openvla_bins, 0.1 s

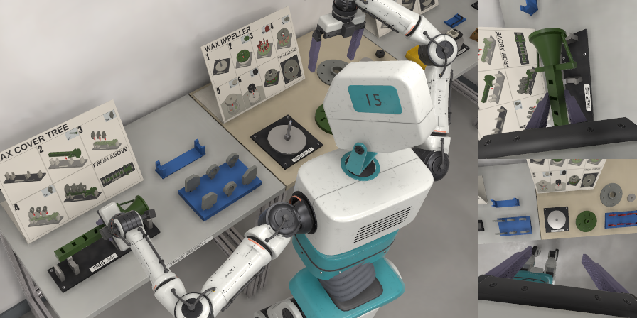R 276 -292 1792, -7 64 77, 89 -31 34, 128. L -396 206 1777, -44 14 89, 47 88 9, 36. Base. Camera 1631, 7 -64 -77

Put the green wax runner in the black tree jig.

128 128 128 128 128 128 255 128 128 129 128 128 128 52 128 128 128
